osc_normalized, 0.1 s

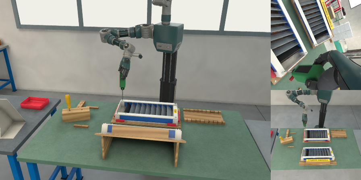R 465 -157 264, 20 -33 -92, 81 59 -4, 35, tips 24 22 124, 23 73 125, 7 71 124, -10 42 56, -21 38 54. Base. Camera 1824 705 926, -79 -44 -43, -49 87 0

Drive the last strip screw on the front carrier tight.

[0.002, 0.001, -0.001, 0.000, 0.000, 0.000, 0.57, 0.000, 0.000, 0.000, 0.000, 0.000, 0.000, 0.000, 0.000, 0.000, 0.000, 0.000, 0.000, 0.000, 0.000, 0.000, 0.000, 0.000, 0.000]
